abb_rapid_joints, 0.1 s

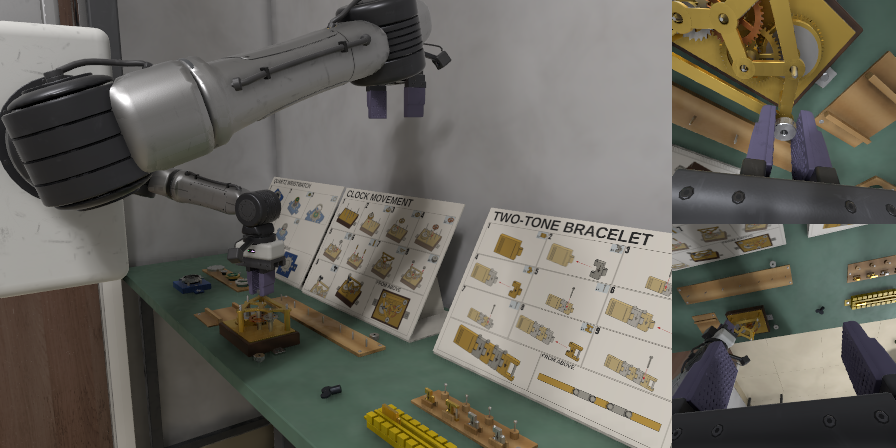R joints 108 1 -84 52 -79 105 -126, 607 22 452, 0 0 -100, 0 -100 0, 94. L joints 68 56 -89 117 71 -80 -92, 434 258 89, 0 0 -100, -43 90 0, 18. Torso joints 357. Base. Camera -39 -776 424, 53 83 -17, 84 -54 -2
T_ROB_R: MoveAbsJ [107.8,1.2,-84.2,52.4,-79.3,105.5,-126.5], vmax, fine, tool0;
T_ROB_R: g_MoveTo 94.0;
T_ROB_L: MoveAbsJ [68.4,55.8,-89.5,116.6,71.2,-80.1,-91.9], vmax, fine, tool0;
T_ROB_L: g_MoveTo 17.9;
Set_torso [356.8];
Set_base [0.0,0.0,0.0];

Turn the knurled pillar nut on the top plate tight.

T_ROB_R: MoveAbsJ [107.7,1.3,-84.2,52.5,-79.3,105.5,-126.4], vmax, fine, tool0;
T_ROB_L: MoveAbsJ [71.1,55.7,-93.0,116.8,71.9,-78.5,-121.6], vmax, fine, tool0;
T_ROB_L: g_MoveTo 0.1;
